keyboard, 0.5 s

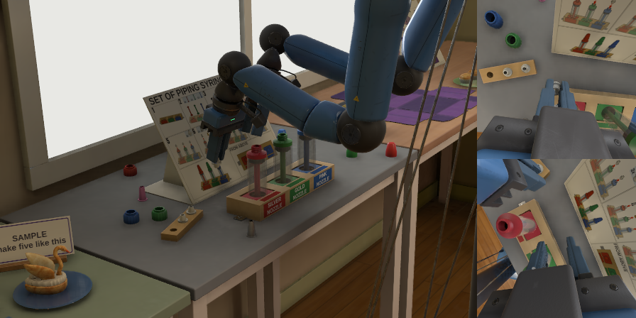R 15 524 1741, -28 93 -24, -61 2 79, 34. L -71 556 1648, -23 95 19, 65 1 76, 12. Base. Camera 1554, -1 33 95, 100 3 0

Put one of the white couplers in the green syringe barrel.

R> a6 f33 w71 e3 l1 L> d111 r52 w62 e8 x11
